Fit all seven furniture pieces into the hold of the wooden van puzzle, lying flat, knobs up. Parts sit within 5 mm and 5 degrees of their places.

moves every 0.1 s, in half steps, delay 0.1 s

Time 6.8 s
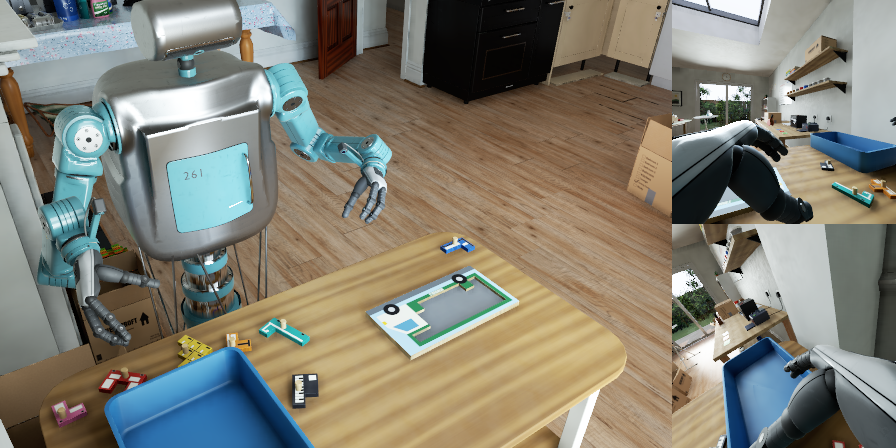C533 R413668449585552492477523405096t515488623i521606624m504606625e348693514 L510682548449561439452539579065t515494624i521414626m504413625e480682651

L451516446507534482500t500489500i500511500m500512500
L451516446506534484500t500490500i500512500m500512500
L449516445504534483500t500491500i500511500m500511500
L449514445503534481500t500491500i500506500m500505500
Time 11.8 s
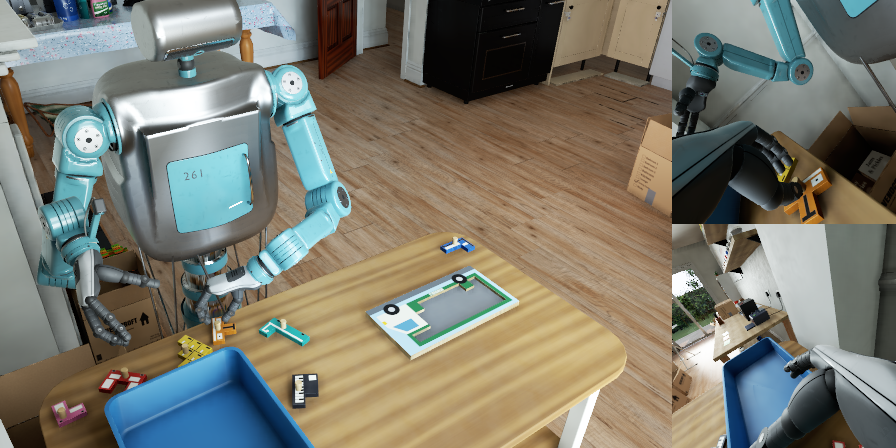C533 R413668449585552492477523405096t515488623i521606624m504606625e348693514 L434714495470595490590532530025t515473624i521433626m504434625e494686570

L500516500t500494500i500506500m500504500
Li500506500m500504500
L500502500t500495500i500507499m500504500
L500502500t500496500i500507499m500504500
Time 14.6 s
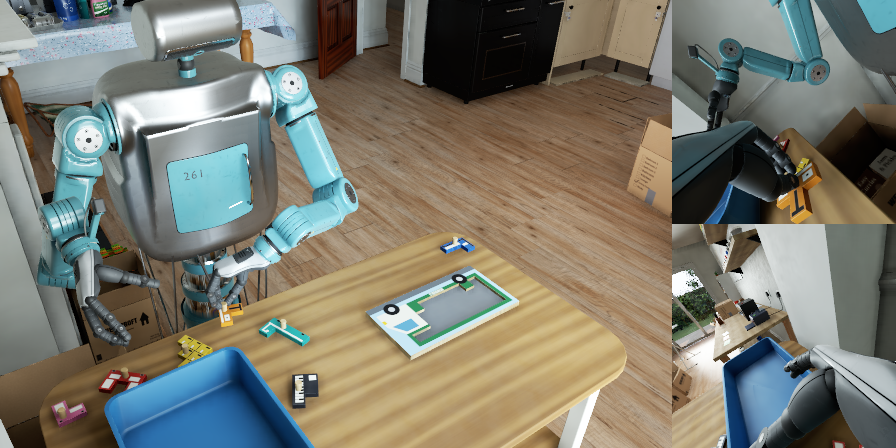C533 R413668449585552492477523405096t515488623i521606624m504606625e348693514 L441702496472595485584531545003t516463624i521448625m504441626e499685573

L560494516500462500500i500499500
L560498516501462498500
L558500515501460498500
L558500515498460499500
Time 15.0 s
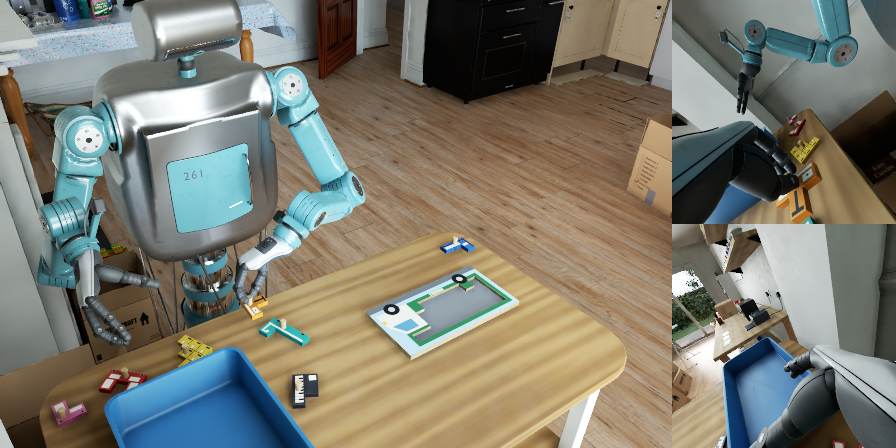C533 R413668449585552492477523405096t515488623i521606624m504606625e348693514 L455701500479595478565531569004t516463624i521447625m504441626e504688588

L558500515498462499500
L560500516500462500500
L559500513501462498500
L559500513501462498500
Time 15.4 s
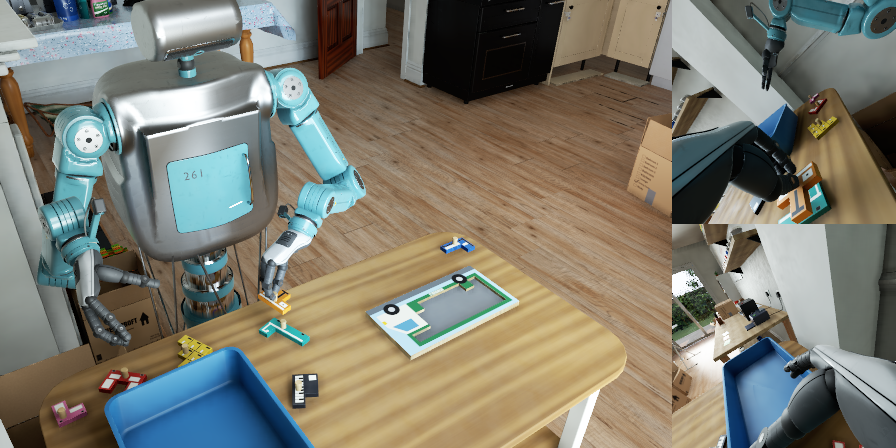C533 R413668449585552492477523405096t515488623i521606624m504606625e348693514 L468701502486595472543531585004t516463624i521447625m504441626e505690599

L559500513500462500500
L558502515500462500500t498497500i500501500e479510537
L558502515500460497500
L558500515500460497500t499497499
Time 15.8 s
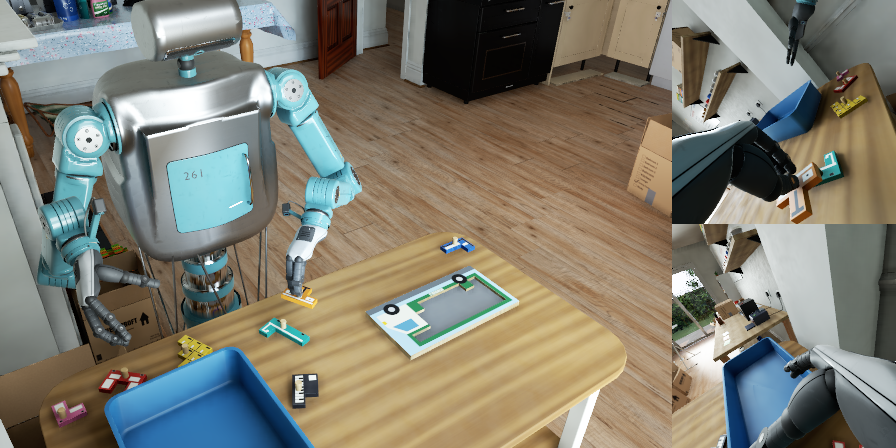C533 R413668449585552492477523405096t515488623i521606624m504606625e348693514 L481701505495595470518531594004t515463625i521447625m504441626e501691607

L559500513501462498500
L559500513501462498500
L557500513501462498500
L557500513500462500500
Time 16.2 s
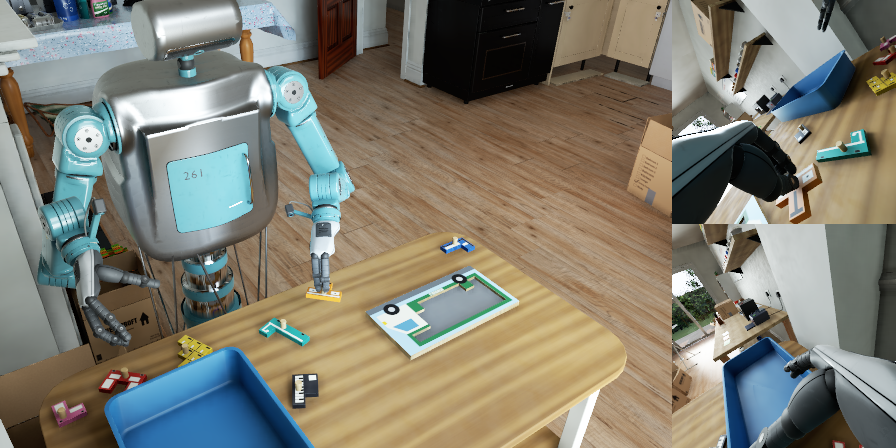C533 R413668449585552492477523405096t515488623i521606624m504606625e348693514 L492701508503595470494530595004t515463624i521448625m504441625e498693610

L559502513500460500500
L559502513501460498500
L558500512501462498500
L558500512501462498500
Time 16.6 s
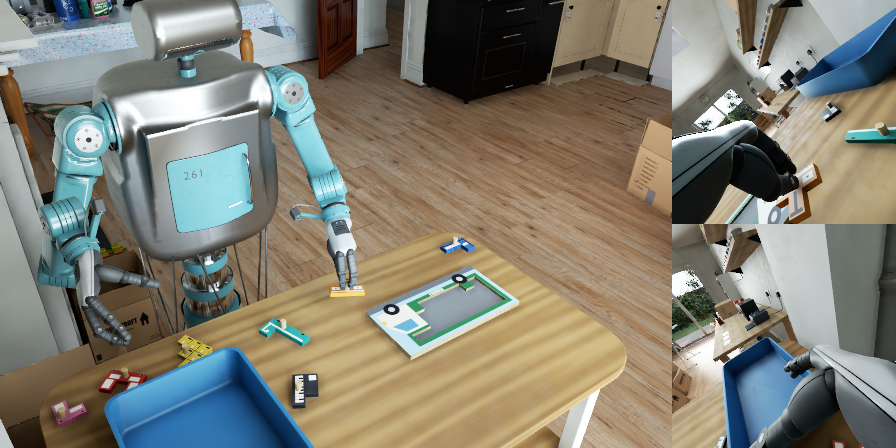C533 R413668449585552492477523405096t515488623i521606624m504606625e348693514 L505701511512595472468530590004t515463624i521448625m504441625e493695611

L559500513501460498500
L559500513501460498500
L559500510501462498500
L558500512501462498500
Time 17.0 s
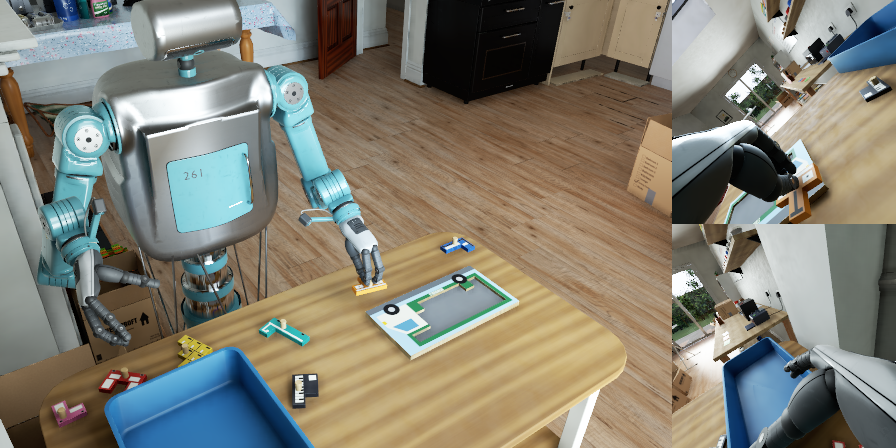C533 R413668449585552492477523405096t515488623i521606624m504606625e348693514 L518701514519596477443530577004t515463624i521448625m504441625e488696608

L559500513501462498500
L558500512500462500500
L559500510500460500500e510496472
L559500510501460498500e526492475
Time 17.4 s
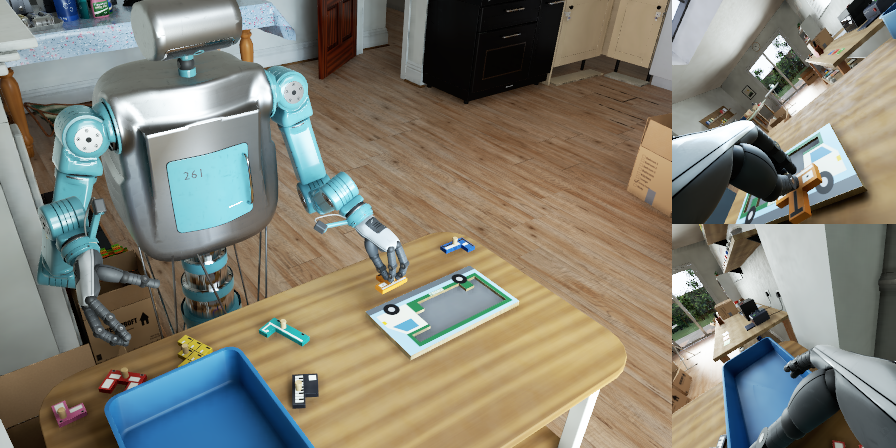C533 R413668449585552492477523405096t515488623i521606624m504606625e348693514 L531701516524596484424529558004t515463624i521448625m504441625e486697602

L561500511501462498500e524492471
L561500511500462500500e518492468
L561500511500462500500e522488467
L561500511503462500500e530484467
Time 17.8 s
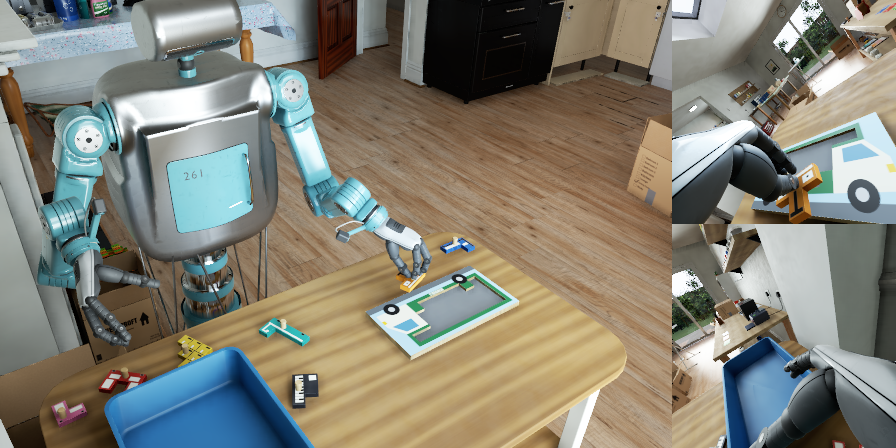C533 R413668449585552492477523405096t515488623i521606624m504606625e348693514 L544701519528596492411529534004t515463624i521448625m504441625e491695596

L559500513503462500500e527484465
L561498511500462500500e519484458
L561500511500460500500e516482456
L559500510500460500500
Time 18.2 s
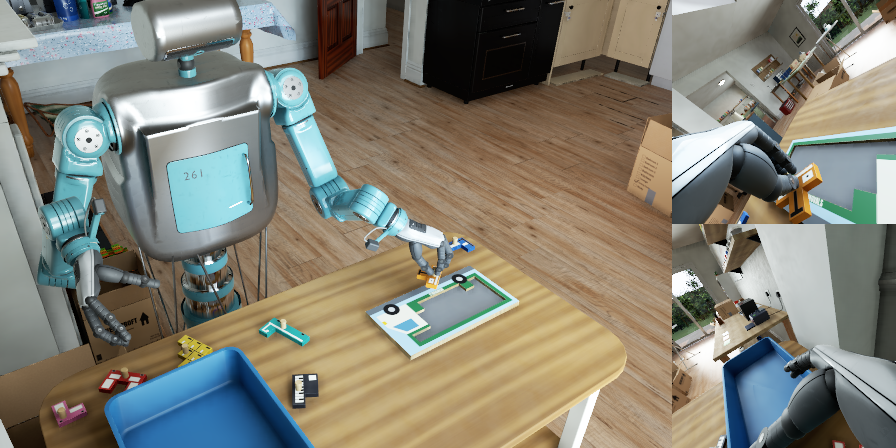C533 R413668449585552492477523405096t515488623i521606624m504606625e348693514 L557701522529596501405529508004t515463624i521448625m504441625e496692588

L561500511501462498500
L561500511501462498500
L561500511500462500500
L561502511500462500500
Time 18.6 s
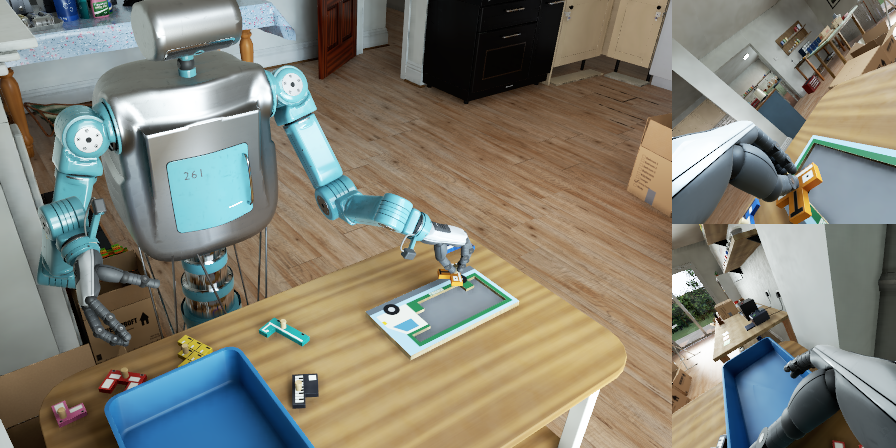C533 R413668449585552492477523405096t515488623i521606624m504606625e348693514 L570701525527596510406529481004t515463624i521448625m504441625e500687578

L561504511500462500500
L558508512500464500500
L552514509500468500500
L536526507500476500500
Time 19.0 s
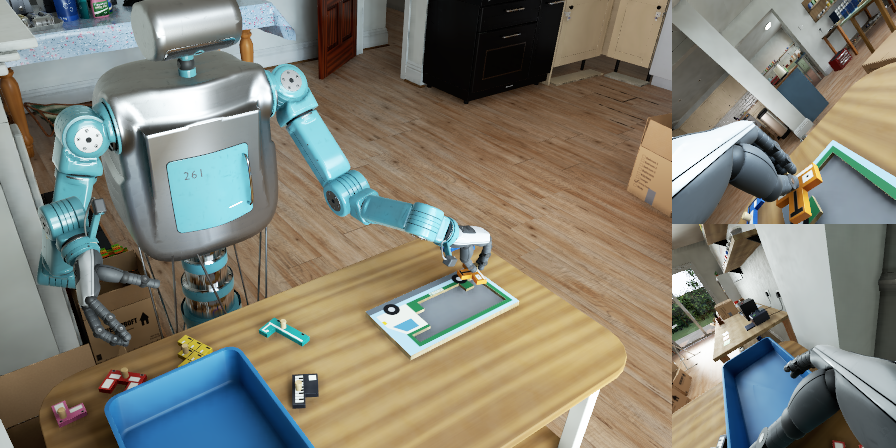C533 R413668449585552492477523405096t515488623i521606624m504606625e348693514 L582703528523596517415528456004t515463624i521448625m504441625e506678568

L522536505500486500500
L510536503500494500500
L503530500
L500518500
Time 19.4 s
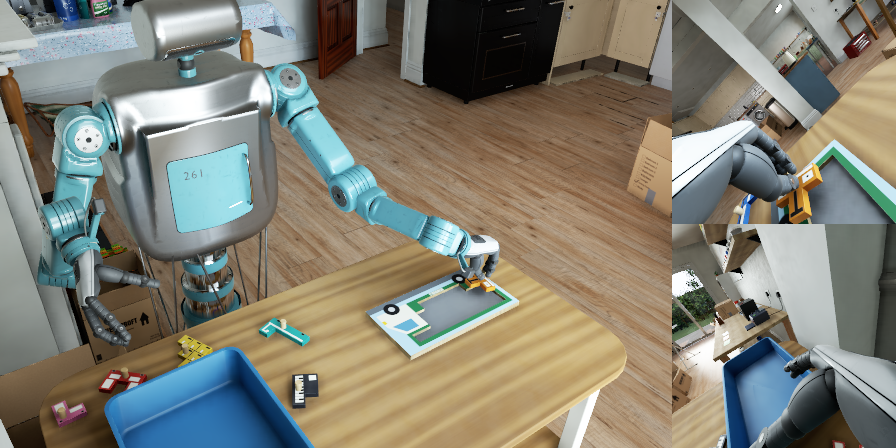C533 R413668449585552492477523405096t515488623i521606624m504606625e348693514 L587710529521596519419528448004t515463624i521448625m504441625e509672563

Lt501497499i500501499
hold
hold
hold
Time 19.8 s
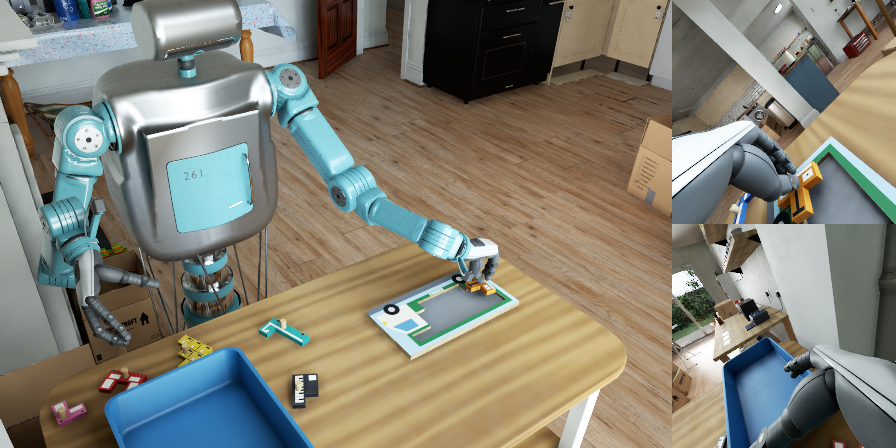C533 R413668449585552492477523405096t515488623i521606624m504606625e348693514 L587711529521596519419528448004t516463624i521448624m504441625e509672564

hold
hold
L504502498503490503500
L507504498506482505500
L508502496506480508500
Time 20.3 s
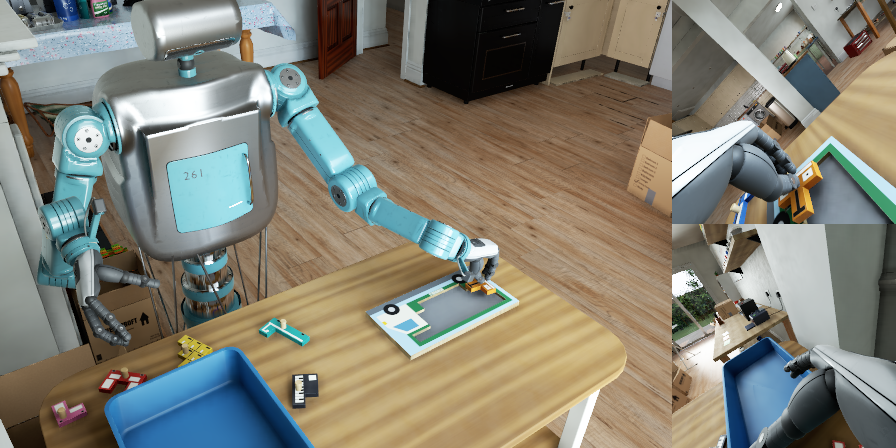C533 R413668449585552492477523405096t515488623i521606624m504606625e348693514 L587711529520596520420528446004t516463624i521448624m504441625e510670562

L506500499505482507500t499497499
L502498501
L499500502502496501500
hold
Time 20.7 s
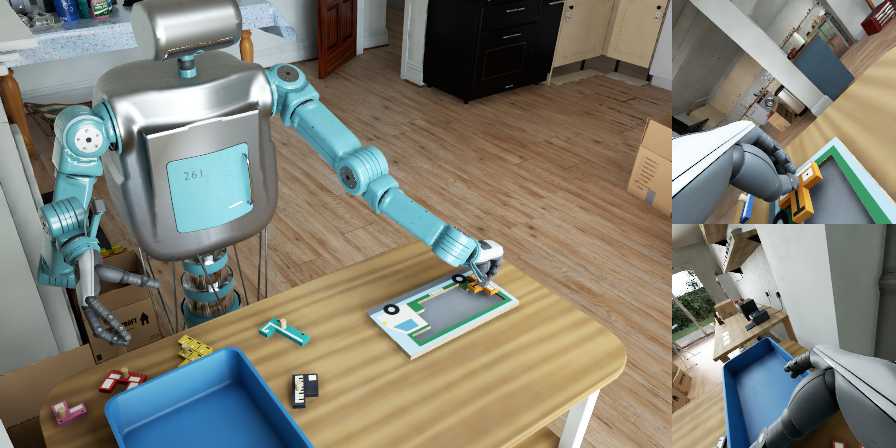C533 R413668449585552492477523405096t515488623i521606624m504606625e348693514 L588712529514596526426527438004t516463624i521448624m504441625e514653553

hold
hold
hold
hold
Le504486495
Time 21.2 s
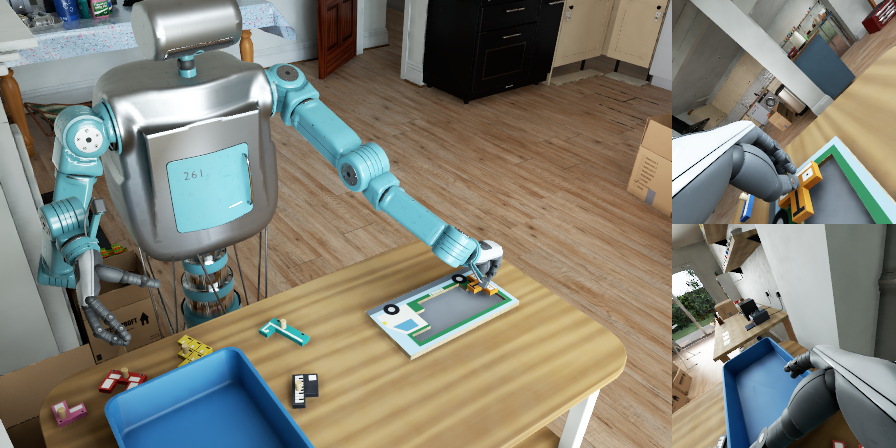C533 R413668449585552492477523405096t515488623i521606624m504606625e348693514 L588712529513596526427527438004t516463624i521448624m504441625e515652552

L499502502500500503500e505472491
Le502484494
L499504502
L499506502e497514503
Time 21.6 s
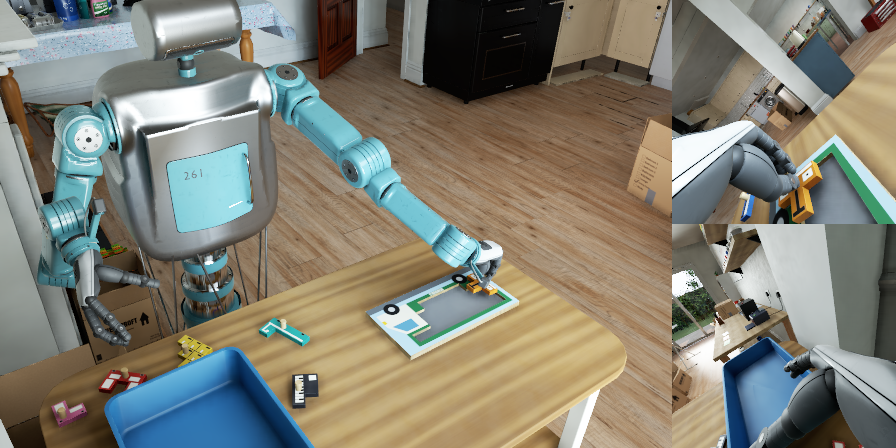C533 R413668449585552492477523405096t515488623i521606624m504606625e348693514 L587712529512596526426526438004t516463624i521448624m504441625e515648551

L499506502t498497500i500499501e497514503
L499506502e497512503
L500504503e500506503
L499506504i500501499
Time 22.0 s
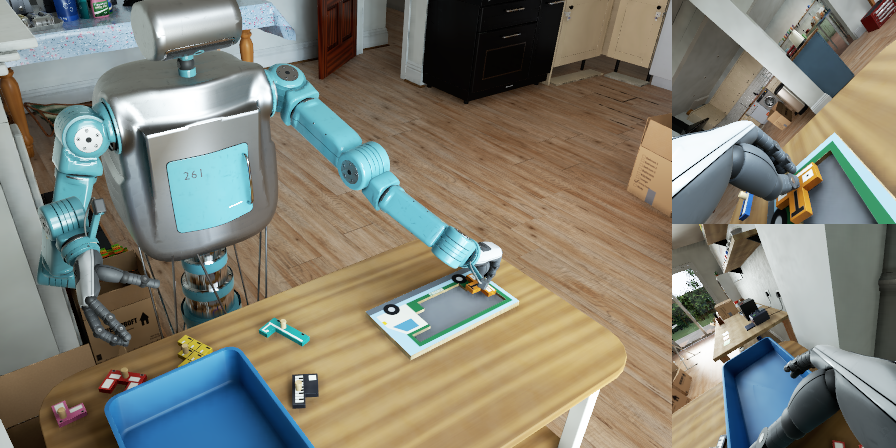C533 R413668449585552492477523405096t515488623i521606624m504606625e348693514 L587713529512596526426526438004t516463625i521447625m504441625e515651552

L497508503
Le501492496
hold
hold
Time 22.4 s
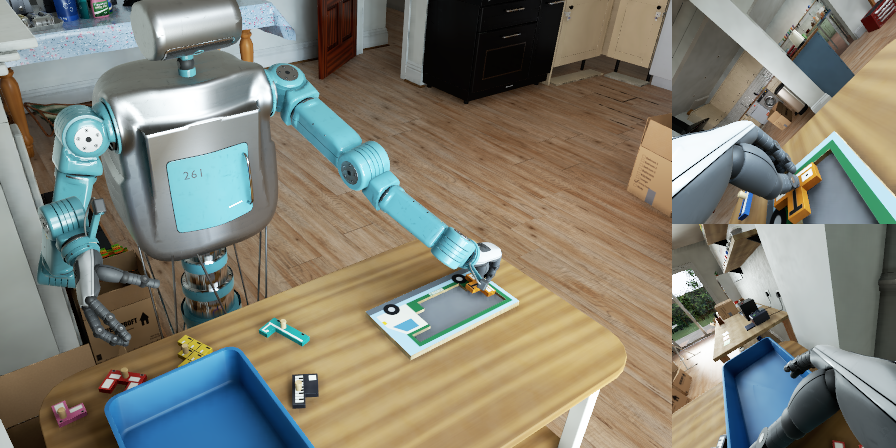C533 R413668449585552492477523405096t515488623i521606624m504606625e348693514 L587713530512596526426526438004t516463625i521448624m504440625e515651552

hold
hold
L500492500e499518504
L501482498e498528512
Le500520510
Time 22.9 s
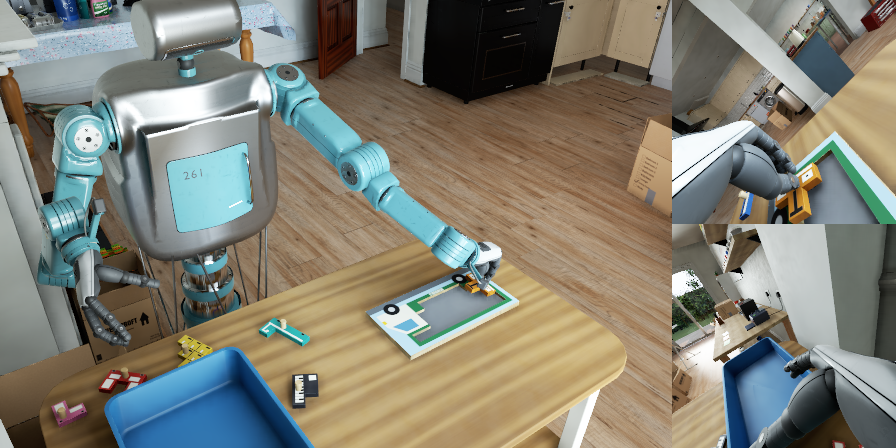C533 R413668449585552492477523405096t515488623i521606624m504606625e348693514 L587712529512596526426526438004t515463625i521448624m504441625e514653553

L500494500
L500498500
hold
hold
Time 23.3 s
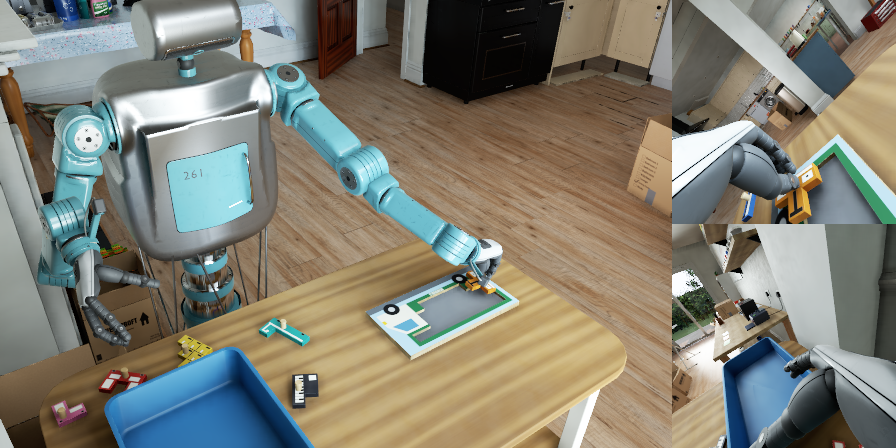C533 R413668449585552492477523405096t515488623i521606624m504606625e348693514 L587711529512596526426526438004t515463625i521448624m504441625e514654554

hold
hold
L500500497499500494500
L500502497496500489500
L498504499495500488500
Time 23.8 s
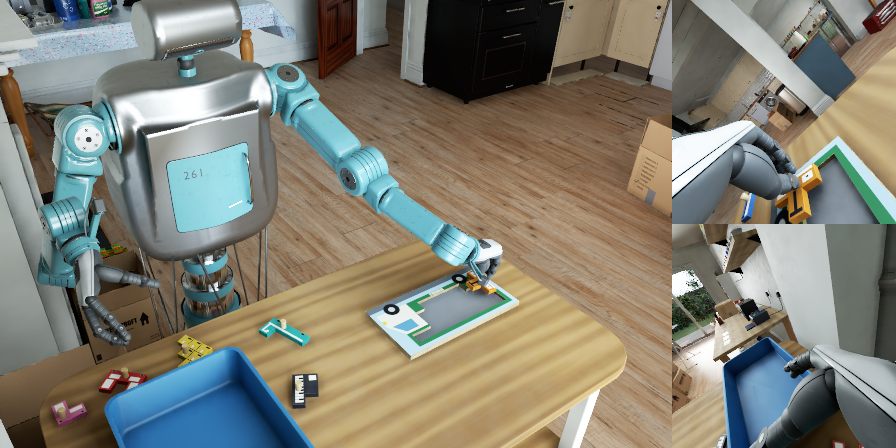C533 R413668449585552492477523405096t515488623i521606624m504606625e348693514 L587711529516596525427528437004t515463625i521448624m504441625e514657555

L500502500495498488500
hold
L500500497500500497500
hold
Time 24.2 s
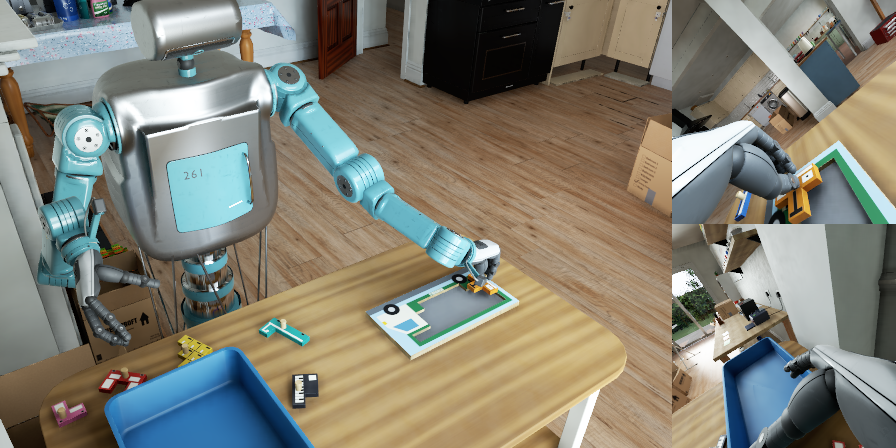C533 R413668449585552492477523405096t515488623i521606624m504606625e348693514 L588712529521595523429531436004t515463625i521448624m504441625e512661557

hold
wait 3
L500500500498500499500
L500502500
L499504502
